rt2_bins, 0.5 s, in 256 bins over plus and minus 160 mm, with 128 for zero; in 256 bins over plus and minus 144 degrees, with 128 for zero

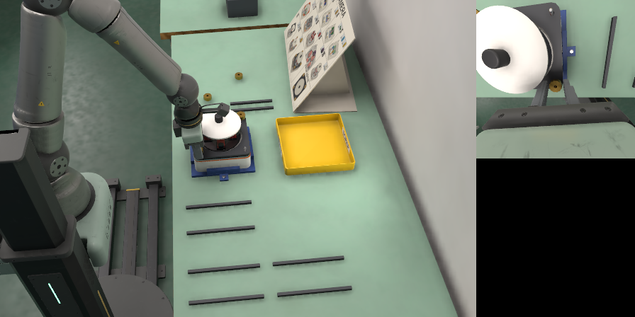R 170 -342 885, 9 -9 -99, -100 -3 -9, 30. Base. Camera -815 -398 1912, 67 -3 -74, -8 -100 -3

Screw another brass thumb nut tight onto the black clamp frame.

0 128 128 128 126 134 183 185 128 128 128
